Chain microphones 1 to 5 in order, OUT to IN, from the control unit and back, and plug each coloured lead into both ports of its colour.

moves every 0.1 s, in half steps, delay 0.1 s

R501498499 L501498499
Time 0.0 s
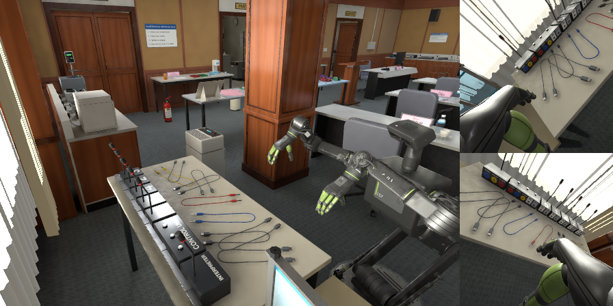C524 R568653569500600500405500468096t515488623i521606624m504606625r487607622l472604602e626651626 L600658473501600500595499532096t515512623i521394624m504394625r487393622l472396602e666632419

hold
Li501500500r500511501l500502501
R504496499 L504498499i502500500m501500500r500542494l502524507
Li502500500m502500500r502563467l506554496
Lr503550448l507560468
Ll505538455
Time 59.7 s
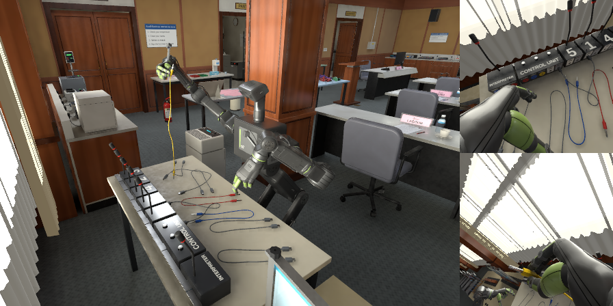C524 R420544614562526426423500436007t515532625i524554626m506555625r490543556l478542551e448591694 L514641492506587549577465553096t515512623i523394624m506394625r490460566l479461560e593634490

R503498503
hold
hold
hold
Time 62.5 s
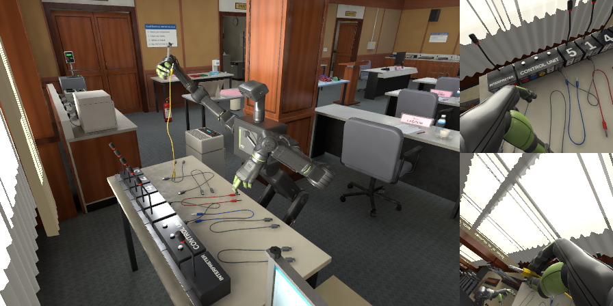C524 R420543614562526426423500436007t515532625i524554626m506555625r490543556l478542551e448591694 L514641492506587549577465553096t515512623i523394624m506394625r490460566l479461560e593634490

hold
hold
hold
hold
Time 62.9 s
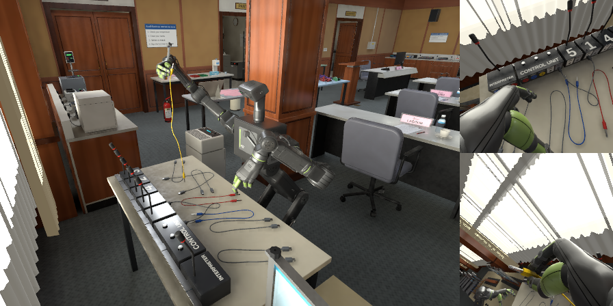C524 R420543614562526426423500436007t515532625i524554626m506555625r490543556l478542551e448591694 L514641492506587549577465553096t515512623i523394624m506394625r490460566l479461560e593634490

hold
hold
hold
hold
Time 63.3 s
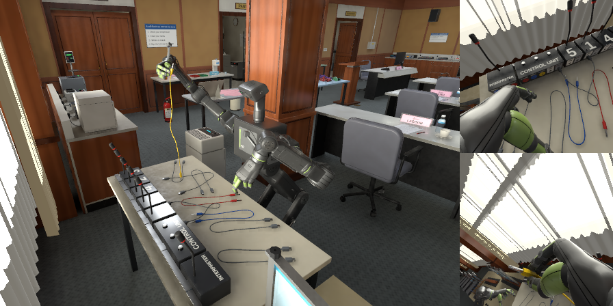C524 R420543614562526426423500436007t515532625i524554626m506555625r490543556l478542551e448591694 L514641492506587549577465553096t515512623i523394624m506394625r490460566l479461560e593634490

hold
hold
hold
hold
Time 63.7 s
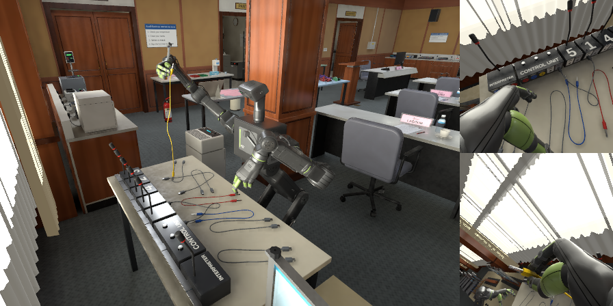C524 R420543614562526426423500436007t515532625i524554626m506555625r490543556l478542551e448591694 L514641492506587549577465553096t515512623i523394624m506394625r490460566l479461560e593634490

hold
hold
hold
hold
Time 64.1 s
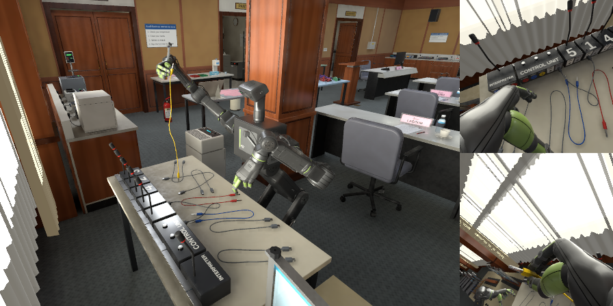C524 R420543614562526426423500436007t515532625i524554626m506555625r490543556l478542551e448591694 L514641492506587549577465553096t515512623i523394624m506394625r490460566l479461560e593634490

hold
B499500500
B493495500
B481487500
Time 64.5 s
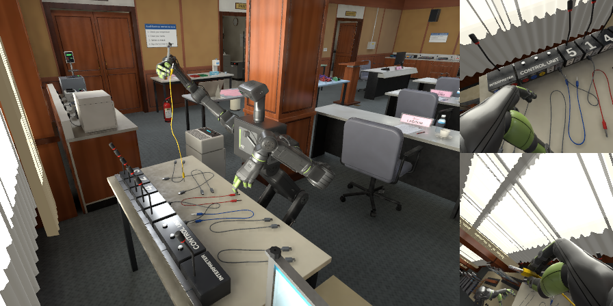C524 R420543614562526426423500436007t515532625i524554626m506555625r490543556l478542551e448591694 L514641492506587549577465553096t515512623i523394624m506394625r490460566l479461560e593634490

B469479500
B459473499
B454469499
B453469500
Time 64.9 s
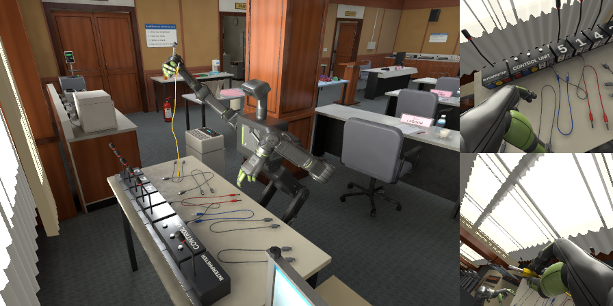C524 R427543631562526426423500436007t515532625i524554626m506555625r490543556l478542551e454591708 L520641508506587549577465553096t515512623i523394624m506394625r490460566l479461560e598633503

B458472500
B467478500
B479485500
B491494500
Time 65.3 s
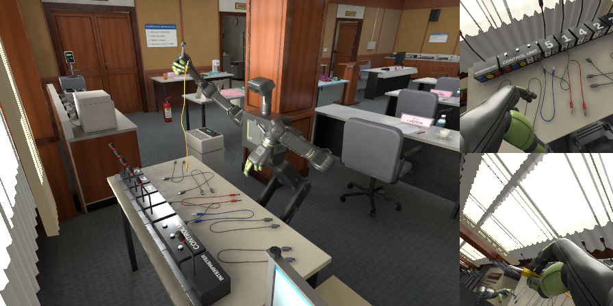C524 R435543651561526425423499436007t515532625i524554626m506555625r490543556l478542551e461590728 L528640529506587548577465553096t515512623i523394624m506394625r490460566l479461560e606634524

hold
hold
hold
hold
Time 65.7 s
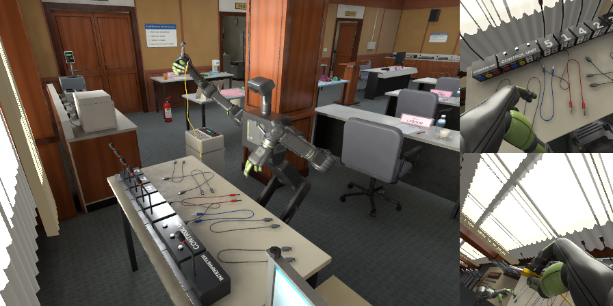C524 R434543649562526426423500436007t515532625i524554626m506555625r490543556l478542551e462590730 L528642527506587549577464553096t515512623i523394624m506394625r490460566l479461560e607634526

hold
hold
hold
hold
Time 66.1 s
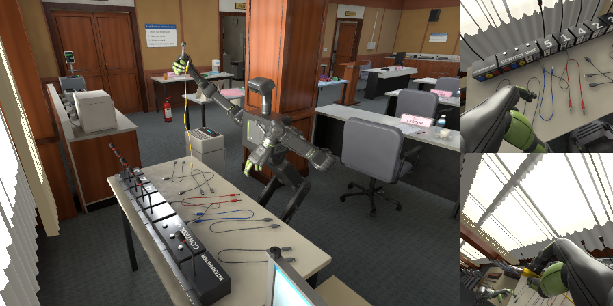C524 R434543651562526426423500436007t515532625i524554626m506555625r490543556l478542551e463591730 L528641529506587549577465553096t515512623i523394624m506394625r490460566l479461560e607634526

R501498499
R497500514
R488502540
R476506569500502500500
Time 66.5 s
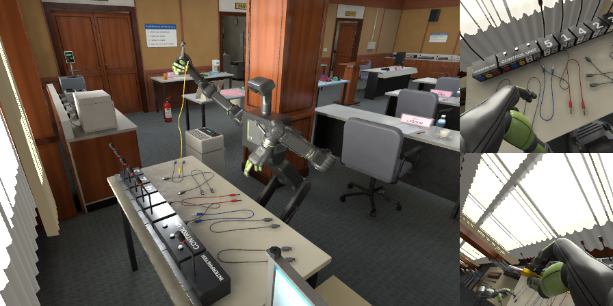C524 R433544654562526426423500436007t515532625i524554626m506555625r490543556l478542551e462591731 L528641528506587549577465553096t515512623i523394624m506394625r490460566l479461560e607634526

R465510593500504500500
R461512606
R463510607500502500500
R467510595500502500500
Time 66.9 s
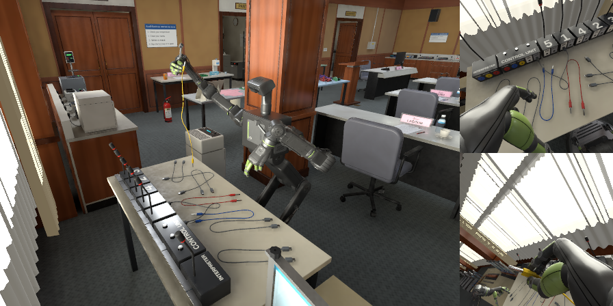C524 R425546672560526424421500438007t515532625i524554626m506555625r490543556l478542551e463593733 L528641528506587549577465553096t515512623i523394624m506394625r490460566l479461560e607634526

R474508573
R488514540
R511528494501500501500e510532538
R529540466
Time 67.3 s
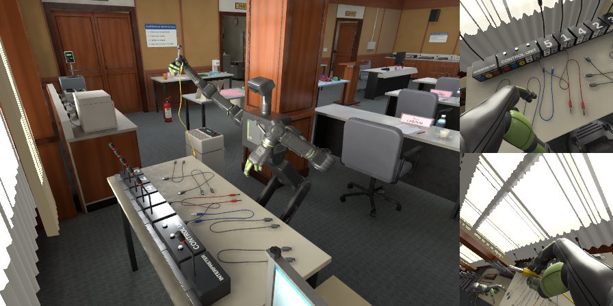C524 R421550685559526423421500439007t515532625i524554626m506555625r490543556l478542551e462592732 L528641528506587549577465553096t515512623i523394624m506394625r490460566l479461560e607634526

R541554451
R548568441
R554576432
R558580425
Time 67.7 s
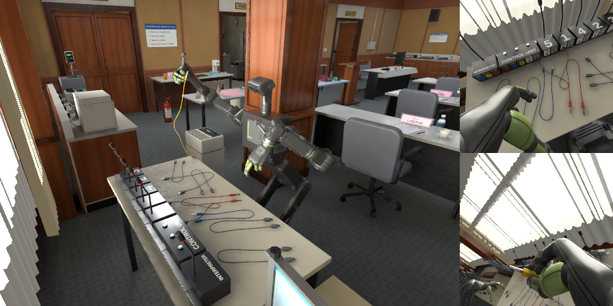C524 R431565671559526424421500439007t515532625i524554626m506555625r490543556l478542551e466610747 L528641529506587549577465553096t515512623i523394624m506394625r490460566l479461560e607634526

R561582423504500504500
R561582423513498510500
R560578421525496520500
R560578421539492531500e493472487
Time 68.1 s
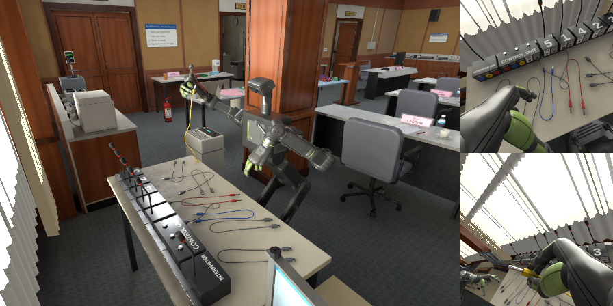C524 R442581657558534426422500438007t515532625i524554626m506555625r490543556l478542551e467618751 L528641528506587549577465553096t515512623i523394624m506394625r490460566l479461560e607634526

R561576420545490537500e489452477
R563576418545490537500e485444467
R560576421539490534500e483442460
R560578421537490534500e483434452
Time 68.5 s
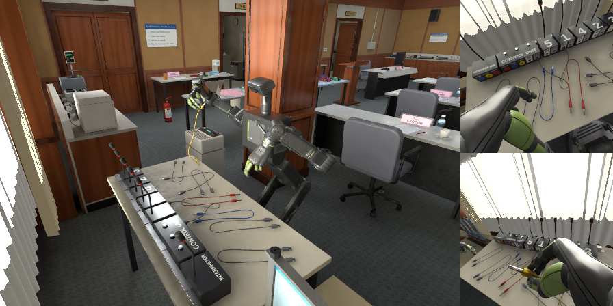C524 R455599640549569447426500433007t515532625i524554626m506555625r490543556l478542551e465610746 L528641528506587549577465553096t515512623i523394624m506394625r490460566l479461560e607634526

R560578421532492533500e485430442
R563580421530490530500e485426428
R561582423527490527500e488422414
R560580421522490526500e492422401
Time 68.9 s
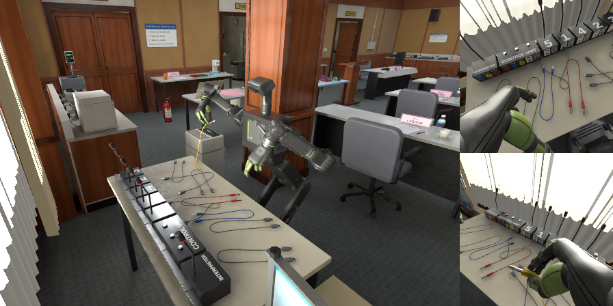C524 R468618623533589469431500427007t515532625i524554626m506555625r490543556l478542551e462595733 L528641528506587549577465553096t515512623i523394624m506394625r490460566l479461560e607634526

R560582424520490523500e499426385
R560582424517492520500e508432374
R560580424514492517500e514444363
R560582424511490517500e519458354
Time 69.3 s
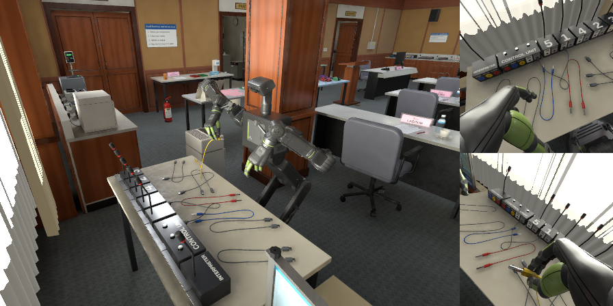C524 R481637606518597485437500423007t515532625i524554626m506555625r490543556l478542551e462578708 L528641528506587549577465553096t515512623i523394624m506394625r490460566l479461560e607634526

R558580425510490516500e525474352
R557580427507492513500e531492352
R557582424506492511500e535510356
R557582424503490509500e538526362
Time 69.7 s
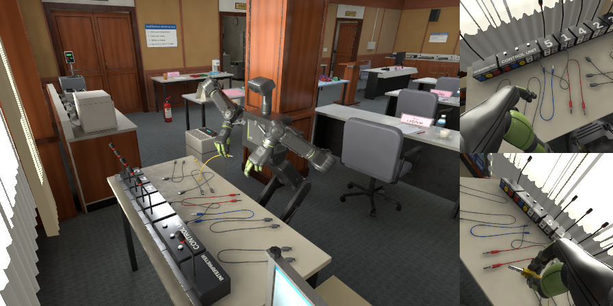C524 R495658588507600495443500418007t515532625i524554626m506555625r490543556l478542551e470573668 L528641528506587549577465553096t515512623i523394624m506394625r490460566l479461560e607634526

R558582425503490506500e529548370
R558580425501490504500e504586381
R557580427501490504500e484622392
R554582427500492503500e486642404
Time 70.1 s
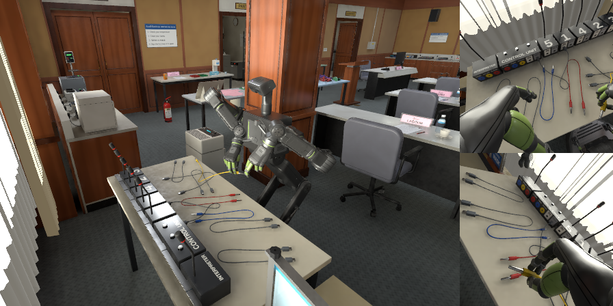C524 R507674573504600498450500414007t515532625i524554626m506555625r490543556l478542551e473583648 L528641528506587549577465553096t515512623i523394624m506394625r490460566l479461560e607634526

R554584427499492501500e496656417
R553586431497494500500e507660434
R544582439497496500500e519652451
R537574449e527636465 Le501498501
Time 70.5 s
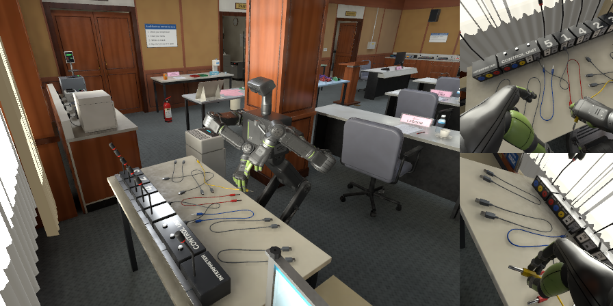C524 R518693558503600499455500411007t515532625i524554626m506555625r490543556l478542551e472615630 L528641528506587549577465553096t515512623i523394624m506394625r490460566l479461560e607634526

R526558463e530610479
R514542475e526582489
R504524487e517548494
R500510497
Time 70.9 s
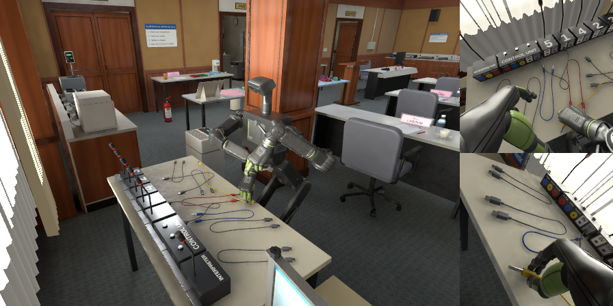C524 R524705550503600499455500411007t515532625i524554626m506555625r490543556l478542551e478639625 L528641528506587549577465553096t515512623i523394624m506394625r490460566l479461560e607633526

hold
hold
hold
hold
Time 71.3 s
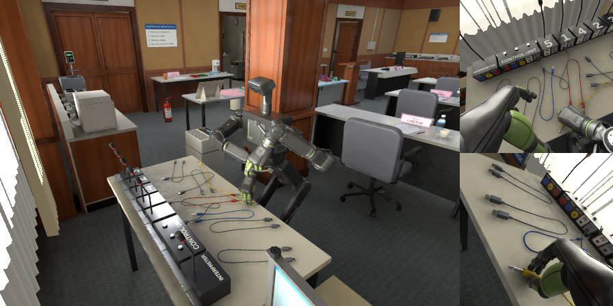C524 R524706550503600498455500411007t515532625i524554626m506555625r490543556l478542551e479641625 L528641528506587549577465553096t515512623i523394624m506394625r490460566l479461560e607633526

hold
R499498504
R497498506
hold
hold
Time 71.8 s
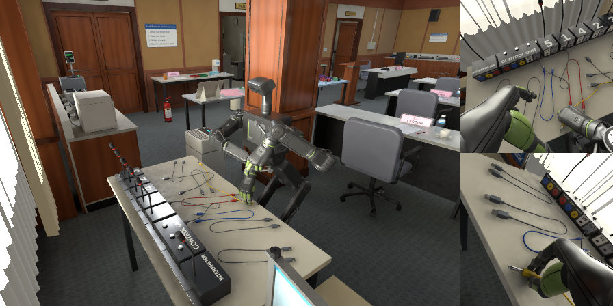C524 R523706550503600498455500411007t515532625i524554626m506555625r490543556l478542551e478641625 L528641528506587549577465553096t515512623i523394624m506394625r490460566l479461560e607633526

hold
R501496501t502518494i498490496m499493497
R501494501t501507497i499500499m500503499r500499502l500500501e503514500
R501492501t500493500i501514500m500515501r500498506l501498505e501518501
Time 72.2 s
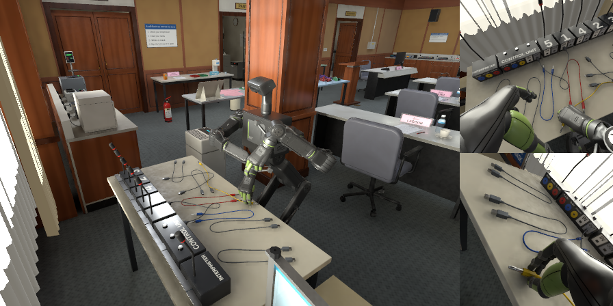C524 R523705550503600498455500411007t515532625i524554626m506555625r490543556l478542551e478641625 L528641528506587549577465553096t515512623i523394624m506394625r490460566l479461560e607633526

R501490504t500485500i500521500m500521500r500498509e500516503
R497474508t500483500i500519498m500518500l500499503e494510506
R490456515500504500500t500490500i499511499m500509500r500499505l500500502e487514513
R467444544500522500500i499503499m500502500r500500502e470512524
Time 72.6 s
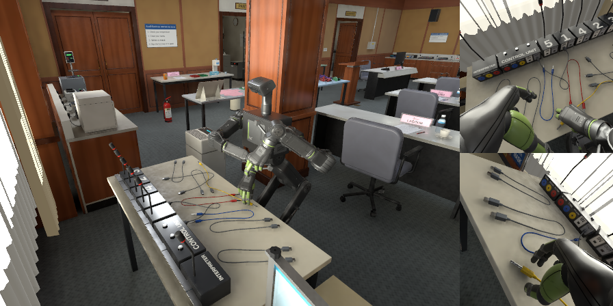C524 R522700551503600498454500411044t515517624i524576625m506577625r490540565l478540556e476645627 L528641528506587549577465553096t515512623i523394624m506394625r490460566l479461560e607634526

R446444570499542499500r500500501l500500502e460502531
R432454587497558497500e456498535
R426466596497566497500e457482534
R423478601499570499500l501500501e457468534
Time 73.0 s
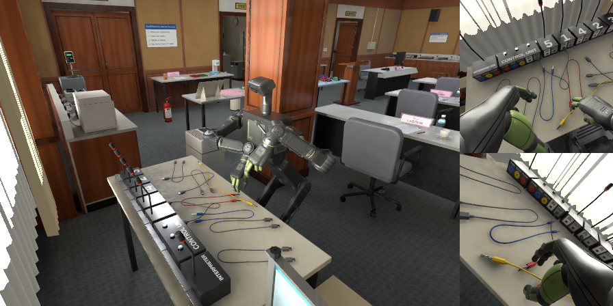C524 R511691565504600495428500431045t515517624i523576625m506577625r490540566l478540558e469646633 L528641528506587549577465553096t515512623i523394624m506394625r490460566l479461560e607633526

R423482601499572499500e457462536
R424488600499572499500e462464538
R423492601499570501500l500499501e463450539
R423496601499570501500e463430542
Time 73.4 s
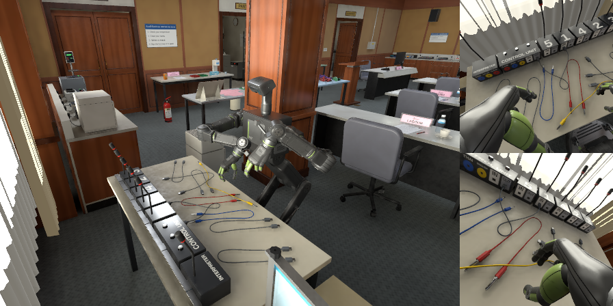C524 R494688586502600491403500477045t515517624i523576625m506576625r490540566l479540559e459639641 L528641528506587549577465553096t515512623i523394624m506394625r490460566l479461560e607633526

R422496603499572501500e469418548
R422494603499572501500e473410555 Le500502503
R424496603499570501500e478414558
R422494603497572503500e485410562
